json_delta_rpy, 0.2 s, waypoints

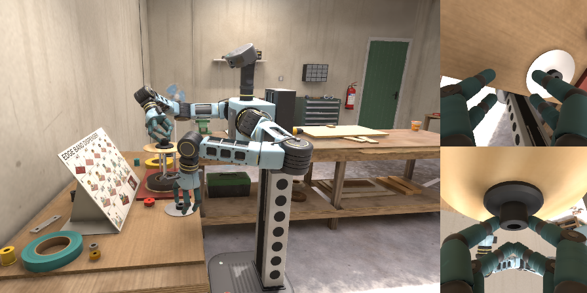R 416 101 1071, -42 53 -74, -78 -62 0, 27, tips 19 -21 130, 19 22 131, -19 5 125, -19 -6 126. L 338 390 908, 9 -20 -98, 39 -90 21, 44, tips 18 30 131, 19 -30 131, -19 -30 131, -19 30 131. Base. Camera 336 1197 1322, -13 -96 -26, -99 13 2

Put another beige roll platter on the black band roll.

{"right": {"position": {"x": 0.8, "y": -0.7, "z": -8.6}, "rotation": {"roll": 0.0, "pitch": 0.0, "yaw": -0.1}, "grip": 0.11, "thumb": {"thumb_x": 0.0, "thumb_y": 21.1, "thumb_z": -7.9}, "index": {"index_x": 0.0, "index_y": -32.1, "index_z": -15.0}, "middle": {"middle_x": 0.0, "middle_y": -13.5, "middle_z": -7.5}, "ring": {"ring_x": 0.0, "ring_y": 13.9, "ring_z": -7.6}}, "left": {"position": {"x": 0.1, "y": -0.1, "z": 0.0}, "grip": 0.39, "thumb": {"thumb_x": 0.0, "thumb_y": 0.2, "thumb_z": 0.0}, "index": {"index_x": 0.0, "index_y": 0.1, "index_z": 0.1}, "middle": {"middle_x": 0.0, "middle_y": -0.3, "middle_z": 0.0}, "ring": {"ring_x": 0.0, "ring_y": 0.3, "ring_z": 0.0}}}
